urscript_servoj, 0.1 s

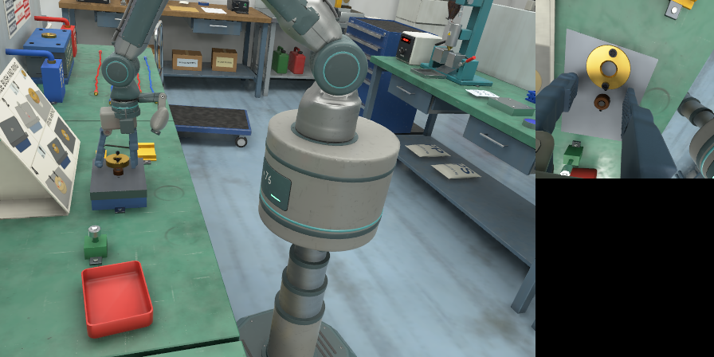R joints 26 45 111 -2 27 -104, 473 -217 82, -6 1 -100, -98 17 6, 68. Torso joints 289. Camera 677 834 620, -45 -76 -47, -88 45 12
servoj([0.4486, 0.7771, 1.9378, -0.0276, 0.4788, -1.8218])
rq_move(62)
set_torso([0.289])

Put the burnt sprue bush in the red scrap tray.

servoj([0.4083, 0.7942, 1.9073, -0.0310, 0.5196, -1.7788])
rq_move(158)
